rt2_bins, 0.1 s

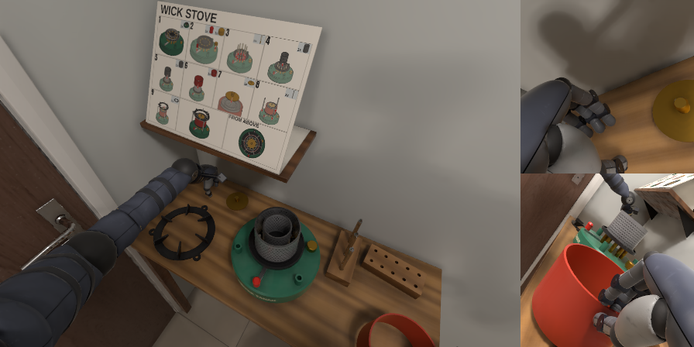R 251 -352 89, 21 50 -84, 32 77 55, 0, tips 15 40 124, 22 53 126, 4 54 125, -13 62 121, -28 51 109. L 679 290 78, 0 0 -100, -100 4 0, 34, tips 15 -22 124, 21 -71 125, 4 -71 125, -12 -72 122, -28 -74 109. Base. Camera 130 14 771, 68 12 -72, 18 -98 0

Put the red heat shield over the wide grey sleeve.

0 130 134 141 129 128 135 255 128 128 128 128 128 128 128 128 128 128 128 128 128 128 128 128 128 128 128 128 128 164 128 128 128 128 128 128 128 128 128 128 128 128 128 128 128 128 128 128
